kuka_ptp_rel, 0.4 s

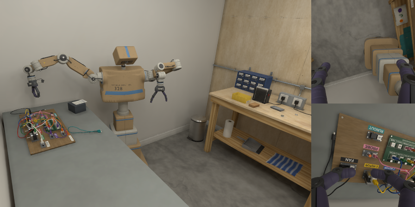R joints 9 133 -77 67 -20 73 53, 91 -734 165, 18 14 -97, 86 46 22, 25, tips 0 -21 130, 0 21 130. L joints 132 41 -104 125 -83 32 -98, 313 262 145, 0 0 -100, 0 -100 0, 126, tips 0 75 146, 0 -74 147. Torso joints 483. Base. Camera 1875 -393 814, -86 34 -38, 35 94 6

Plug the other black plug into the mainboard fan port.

R: PTP_REL {A1 1.45, A2 -2.29, A3 -8.56, A4 -1.23, A5 14.60, A6 1.52, A7 -25.27}
R: GRIP(25.5)
